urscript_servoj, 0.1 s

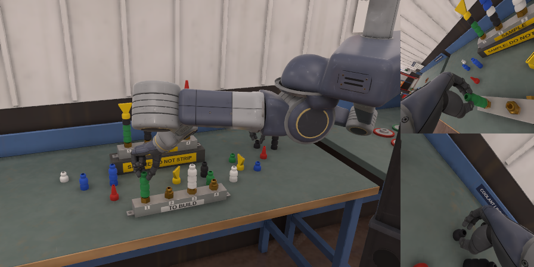R joints 68 47 -82 75 23 -50 29, 569 -410 893, 5 -12 -99, 97 -24 8, 26, tips 15 26 124, 24 66 125, 6 67 125, -10 40 66, -21 39 60. L joints 48 93 -119 99 37 -55 84, 550 255 990, 8 15 -99, -99 -13 -9, 16, tips 15 -33 124, 24 -64 125, 6 -65 126, -10 -43 56, -22 -41 51. Torso joints 685. Base. Camera -221 866 1555, 61 -68 -40, -74 -67 2
servoj([1.1785, 0.8258, -1.4334, 1.3174, 0.3936, -0.8692, 0.4992]) # right
rq_move(186) # right
set_thumb([0.015, 0.026, 0.124]) # right
set_index([0.024, 0.066, 0.125]) # right
set_middle([0.006, 0.067, 0.125]) # right
set_ring([-0.010, 0.040, 0.066]) # right
set_little([-0.021, 0.039, 0.060]) # right
servoj([0.8323, 1.6179, -2.0685, 1.7310, 0.6499, -0.9585, 1.4722]) # left
rq_move(212) # left
set_thumb([0.015, -0.033, 0.124]) # left
set_index([0.024, -0.064, 0.125]) # left
set_middle([0.006, -0.065, 0.126]) # left
set_ring([-0.010, -0.043, 0.056]) # left
set_little([-0.022, -0.041, 0.051]) # left
set_torso([0.685])
set_base([0.000, 0.000, 0.0000])

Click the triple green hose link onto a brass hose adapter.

servoj([1.1757, 0.8079, -1.4361, 1.2921, 0.3768, -0.8407, 0.4992]) # right
rq_move(206) # right
set_thumb([0.015, 0.030, 0.124]) # right
set_index([0.024, 0.061, 0.125]) # right
set_middle([0.006, 0.062, 0.125]) # right
servoj([0.8318, 1.6178, -2.0688, 1.7307, 0.6539, -0.9578, 1.4697]) # left
rq_move(188) # left
set_thumb([0.015, -0.025, 0.124]) # left
set_index([0.024, -0.071, 0.125]) # left
set_middle([0.006, -0.072, 0.126]) # left
set_ring([-0.010, -0.042, 0.058]) # left
set_little([-0.022, -0.041, 0.052]) # left
set_base([0.000, 0.000, -0.0001])
